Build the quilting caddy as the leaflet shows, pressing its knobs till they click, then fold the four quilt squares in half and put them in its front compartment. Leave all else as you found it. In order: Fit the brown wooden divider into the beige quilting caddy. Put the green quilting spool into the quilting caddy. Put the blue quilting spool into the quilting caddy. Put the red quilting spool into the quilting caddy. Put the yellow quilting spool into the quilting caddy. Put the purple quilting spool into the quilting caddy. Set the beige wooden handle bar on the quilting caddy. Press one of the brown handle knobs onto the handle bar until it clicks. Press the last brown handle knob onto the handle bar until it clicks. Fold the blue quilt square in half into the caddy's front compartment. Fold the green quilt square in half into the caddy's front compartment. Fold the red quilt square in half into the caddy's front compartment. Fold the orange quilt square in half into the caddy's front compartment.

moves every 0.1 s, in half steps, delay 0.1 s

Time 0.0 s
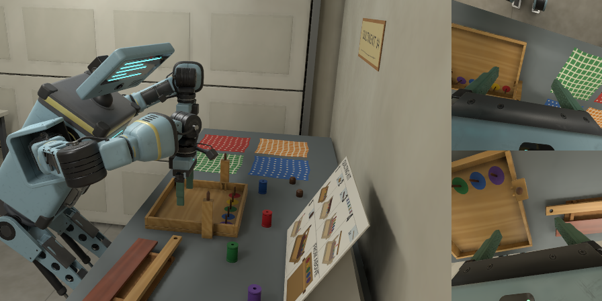C519 R469632534500600500486500401110e412589484 L461613623500600500514500599110e455572699

hold
R498500496500498500500
R493502487500492500496
R484504473500484500500
R476506458500476500500
R471508445500470500500
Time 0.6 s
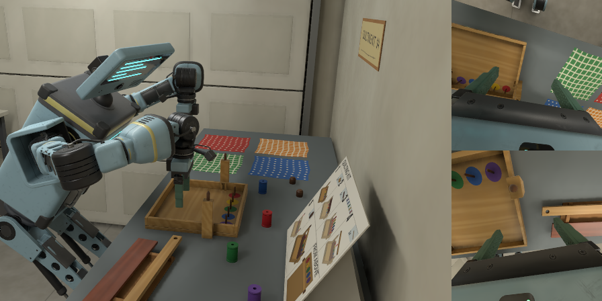C519 R466633530501600500494500400106e410590482 L461613623500600499514500599110e455572699

R469508441500466500495
R469508441500464500500
R469508441500464500497
R467508441500466500500
R467508441500466500497
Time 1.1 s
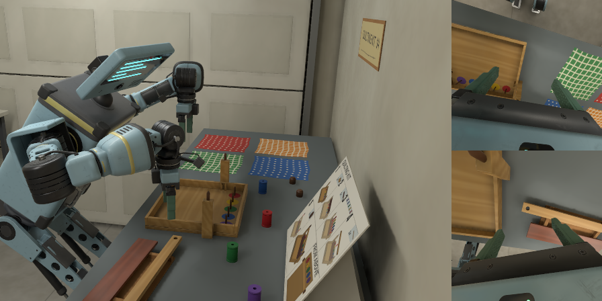C519 R458635515501600500526500403098e396595474 L461613623500600499514501599110e455573699

R467510441500464502500e443510481
R469510441498464502497
R469508441498466500500
R467508441500466500497
R467508441500464500500
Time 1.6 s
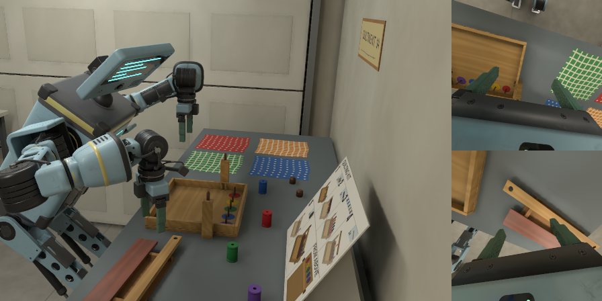C519 R449637499501600500555500417089e382599469 L461613623500600499514501599110e455573699

R467508441500464500497
R469508441500466500500
R469508441500466500500
R469508441500464500500
R467508441498464500495
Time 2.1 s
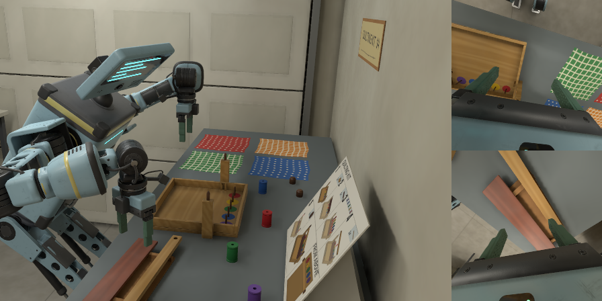C519 R440639483500600501579500439086e368603467 L461613623500600499514500599110e455573699

R469510441498466500500
R469512441500464500496
R469524443500468500500
R470538447500474500500
R478542458500482500500
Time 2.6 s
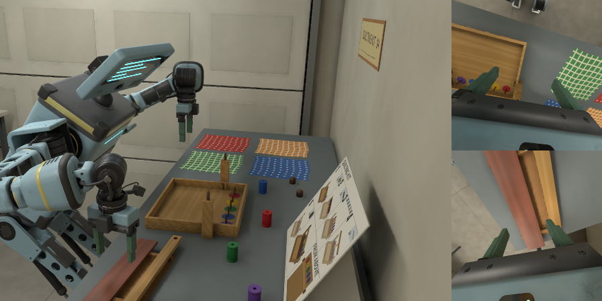C519 R432644468501600500594500466077e357605467 L461613623500600499514500599110e455573699

R484536473498488500500
R491522485498494500500
hold
hold
hold
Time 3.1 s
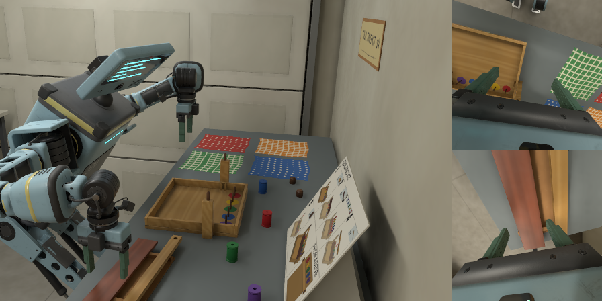C519 R429650462501600500596500473077e352607468 L461613623500600500514500599110e455573699

R500504500
R502512500
R502524500
R502534500
R500538500
R500536500
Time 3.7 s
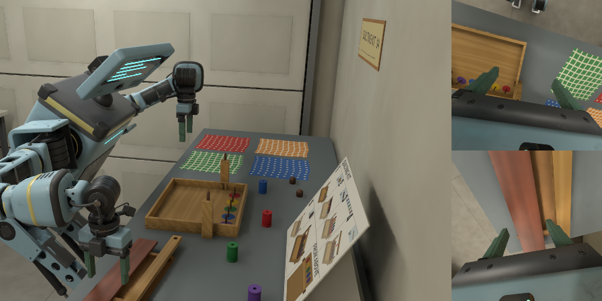C519 R429655462500600500596500473077e352607468 L461613623500600500514500599110e455573699

R502528500
R502516500
R500508500
hold
hold
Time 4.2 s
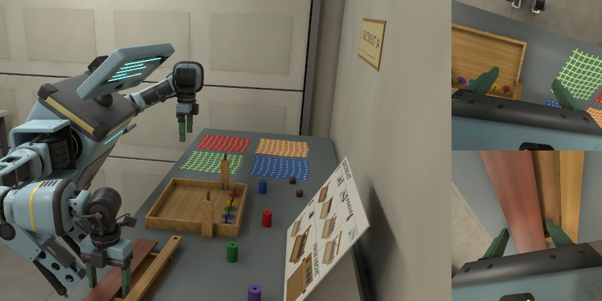C519 R429661462500600500596500473077e352607468 L461613623500600500514500599110e455573699

hold
R500500500500500500468
hold
hold
hold
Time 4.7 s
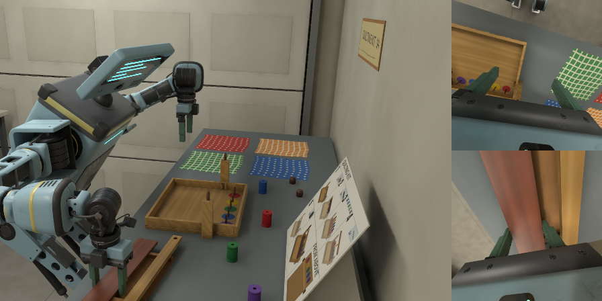C519 R429661462500600500596500473059e352607468 L461613623500600500514500599110e455573699

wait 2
R500492500 L500500496500496500500
R500484500 L503498492500488500495
R502470500 L505496486500480500500
R500456500 L508494481500472500491
R500446500 L510494477500466500500
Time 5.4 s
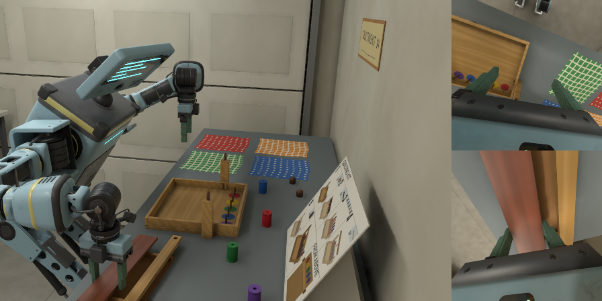C519 R429657462501600500596499473059e352607468 L461613621500600500503500600110e455572698

R502444500 L508492475500464500486
R507446507500498498500 L508492475500466500500
R515450513499496494500 L508492475500466498496e496480474
R526456524497492484500 L510494475500464498500e496482476
R535460535496488476500 L510494475500464500496e496484476
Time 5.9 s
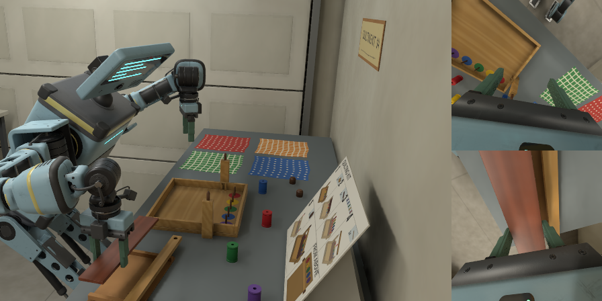C519 R431643464504600499597496475059e354605468 L464611614500600500471500596092e455568691

R541464540496488474500 L510494475500464500500
R543464542496488474500 L508492475500466500495
R543466542496486474500 L508492475498466500500
R543466542496486472500 L508492475498464500496
R542466546498488472500 L508494475500464498500
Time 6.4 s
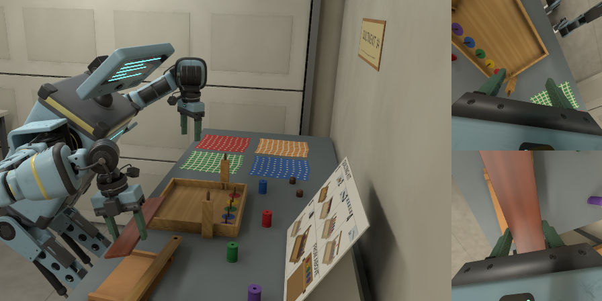C519 R442633475528596496595472488059e354605468 L466609607500600499441500581079e454565684

R542468548498488472500 L510494475500466498496
R542472552500486472500 L510494475500466500500
R541476556500486472500 L510492475500464500496
R541476560500488472500 L508492475500464500500e490484471
R541476560500488472500 L508492475500464500496
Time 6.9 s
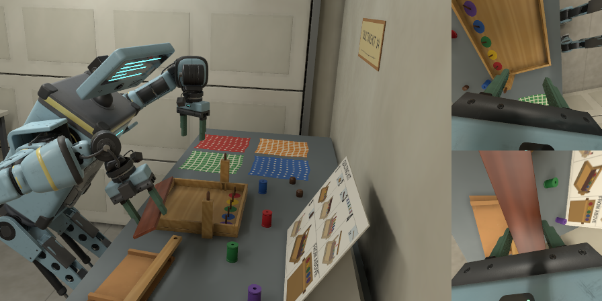C519 R454626488552585500585448499059e355604468 L468607600500600500418500557071e453562676

R541476560502486472500 L508492475500464500500
R539478560502486472500 L508494475500466500495
R537480559502488474500 L508494475498466498500
R535484563502488474500 L508494475498466498496
R534488567504486472500 L510492475500464500500
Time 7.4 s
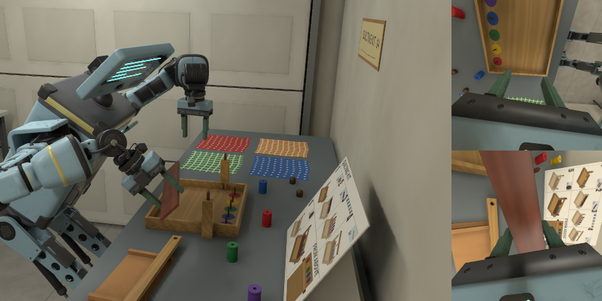C519 R465620505571570508569428507059e359604467 L471605593501600500404501528058e451560669

R530492569506486472500 L510492475500464500496
R530492571506486472500 L508494475500464500500
R530492569506488472500 L508494475500466500496
R530492569506488472500 L510492475500466500500
R528494569506488474500 L508492475500466500495
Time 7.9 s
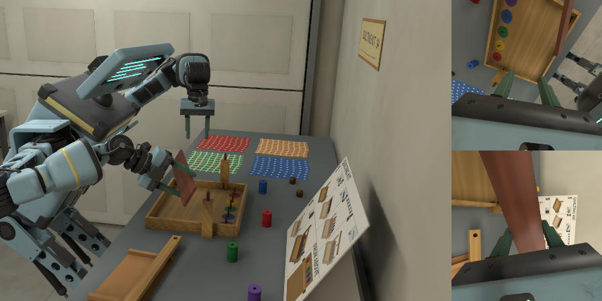C519 R473617523585549520548413511059e365604467 L473604586500600500400500495050e449559660

R526494571508486475500 L508494475500464498500
R524494570508486473500 L508494475500464498496
R524496570510488473500 L508494475500466500500
R522498570510488475500e552492506 L508494477500470500500
R522496572510486475500e553490509 L508496483498476500500
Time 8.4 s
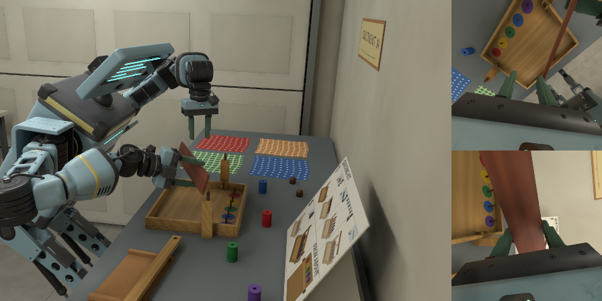C519 R480616542591526533525403508059e376607468 L475602579500600501407500463041e447559651

R520494572510486473500e561508515 L505496490498484500500
R518500566510488477500
R517496556510490479500
R510494541508492483500
R506498527505496490500
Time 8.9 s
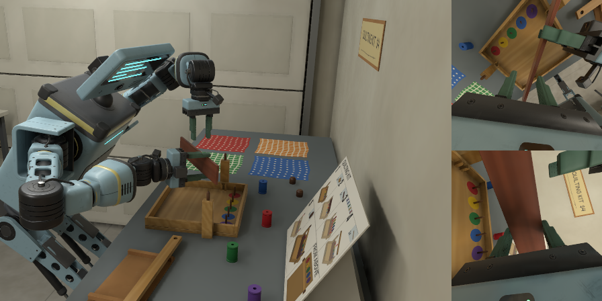C519 R485616559590503544503400501059e391610471 L476601578500600500411500454041e446559648

R503498512502498496500
hold
hold
hold
L494506501500500500497
L490514501500500500494
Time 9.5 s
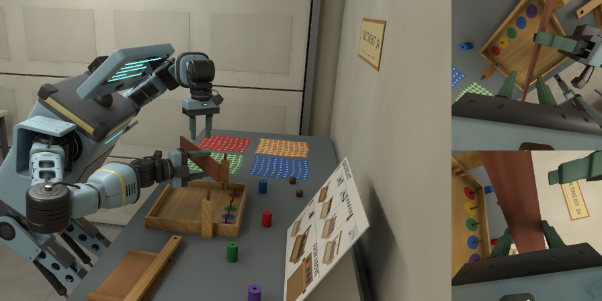C519 R486615561589500546500400500059e394613472 L476601578500600500411500455041e446559648

L484526503
L482538504502500500490
L486546505e518516520
L492548503e519518516
L496538502
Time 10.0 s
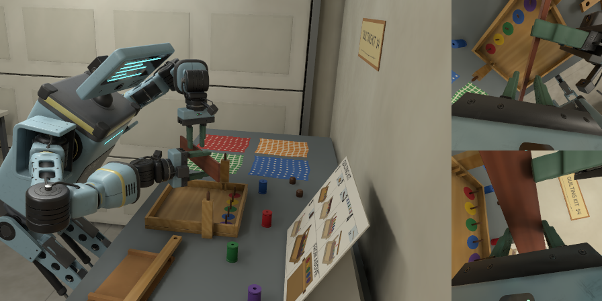C519 R486615561589500546500400500059e394613472 L472610579500600501411500455031e448561652

L498522500
L498510500
L500504500
hold
hold
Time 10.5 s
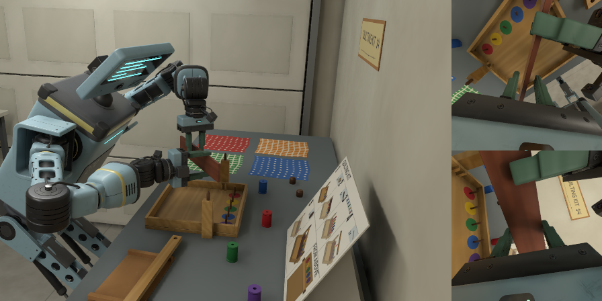C519 R486615561589500546500400500059e394613472 L472615579500600501411500455031e450563653

L500500500500500500469
hold
hold
hold
hold
hold
